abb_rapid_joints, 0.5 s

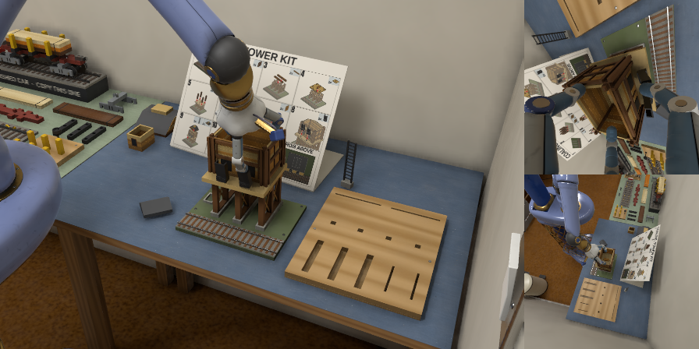R joints 34 35 -31 110 66 49 121, 403 -357 187, 48 7 -88, -58 77 -25, 88, tips 0 -51 147, 46 26 147, -45 26 147. Torso joints 572. Base. Camera -429 -750 733, 76 33 -56, 41 -91 1
MoveAbsJ [34.4,35.0,-31.3,109.9,65.5,49.3,120.7], vmax, fine, tool0;
g_MoveTo 87.6;
Set_thumb [0.0,-50.6,147.3];
Set_index [45.9,26.3,147.0];
Set_middle [-44.9,26.0,146.7];
Set_torso [572.2];
Set_base [0.0,0.0,0.0];

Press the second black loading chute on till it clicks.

MoveAbsJ [32.2,32.9,-33.9,108.0,59.9,52.1,126.6], vmax, fine, tool0;
g_MoveTo 85.6;
Set_thumb [0.0,-48.3,147.1];
Set_index [45.8,26.5,147.0];
Set_middle [-44.7,25.8,146.6];
Set_base [0.2,0.0,0.0];
